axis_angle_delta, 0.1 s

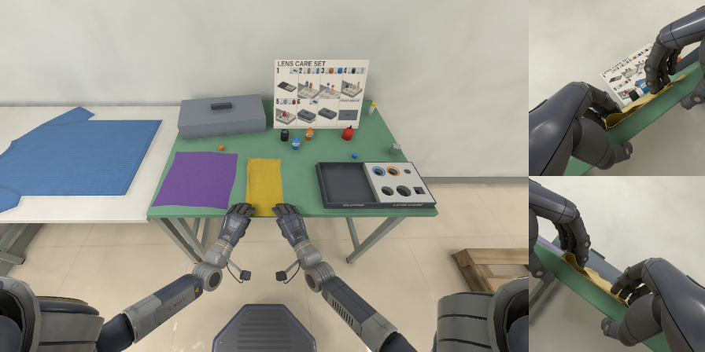R 452 -47 830, 74 34 -58, 52 25 82, 35, tips 15 23 124, 21 73 126, 4 73 126, -13 70 122, -28 72 109. L 453 53 832, 74 -34 -58, -52 24 -82, 33, tips 15 -23 125, 21 -71 126, 4 -72 125, -12 -70 122, -28 -73 109. Base. Head 0 52. Camera 107 0 1498, 62 0 -78, 0 -100 0

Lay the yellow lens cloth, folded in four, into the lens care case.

right position: -0.1 0.1 0.0; rotation: -0.28 0.96 0.05 0.2; gripper: 2.7; thumb: 0.0 0.5 -0.1; index: 0.0 -0.6 -0.1; middle: 0.0 -0.5 -0.1; ring: 0.0 -0.4 0.0; little: 0.0 -0.3 0.0
left position: -0.1 -0.1 0.1; rotation: 0.13 0.93 -0.34 0.1; gripper: 3.1; thumb: 0.0 -0.1 0.0; index: 0.0 0.2 0.0; middle: 0.0 0.1 0.0; ring: 0.0 0.2 0.0; little: 0.0 0.4 0.0
head: 0.1 -0.1
